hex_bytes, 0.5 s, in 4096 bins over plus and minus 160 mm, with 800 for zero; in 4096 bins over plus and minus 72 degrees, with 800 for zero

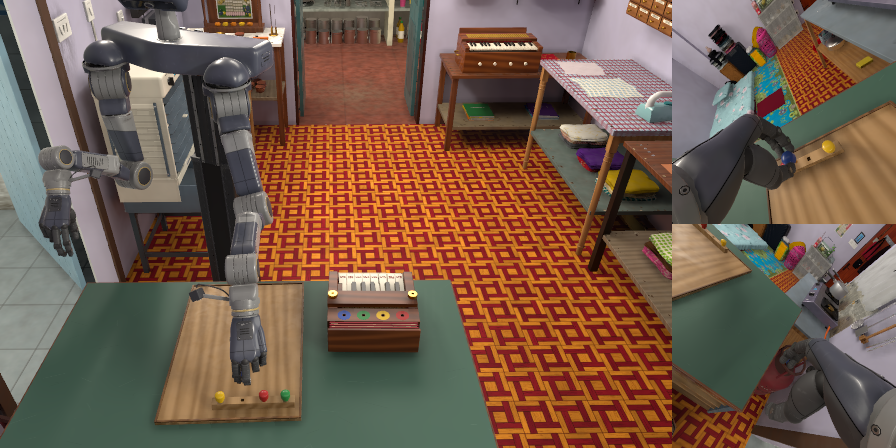R -738 892 1211, 0 100 0, 11 0 -99, 64, tips 15 7 125, 24 86 125, 6 86 125, -10 40 66, -22 39 59. L -208 957 809, -1 100 0, -13 0 99, 13, tips 15 -31 124, 25 -58 126, 6 -59 125, -10 -40 59, -21 -40 53. Base. Camera 1890, 0 56 83, 100 0 0

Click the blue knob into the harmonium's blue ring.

8008008008008008005538008008008008008008008008008008008008008008003CCAFC58E8028006DBFFF80A7BA7E07FB8257E680481B8007FC7E27E27FD7F97F1800800800
